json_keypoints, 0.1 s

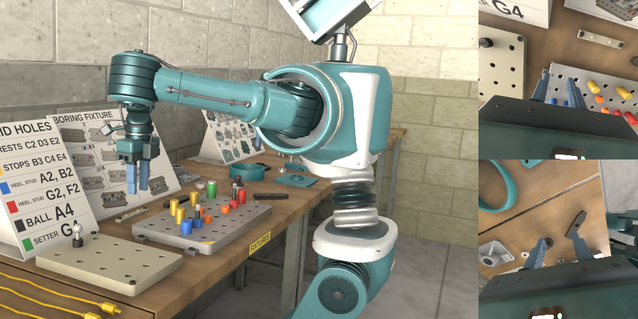R 330 -339 167, 0 0 -100, -98 18 0, 50. L 434 210 118, 0 0 -100, 0 -100 0, 34. Base. Camera -266 1133 431, 42 -89 -20, -90 -44 6
{"right": {"points": [330.6, -339.1, 287.0, 364.6, -345.6, 166.8, 295.5, -332.6, 167.1]}, "left": {"points": [434.4, 210.5, 237.9, 434.3, 183.7, 117.9, 434.5, 237.3, 117.9]}, "base": [0.0, 0.0, 0.000]}

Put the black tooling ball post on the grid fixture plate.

{"right": {"points": [330.9, -339.3, 287.1, 364.7, -345.7, 166.9, 295.7, -332.6, 167.3]}, "left": {"points": [441.4, 277.1, 237.8, 441.3, 250.9, 117.7, 441.3, 304.5, 118.0]}}
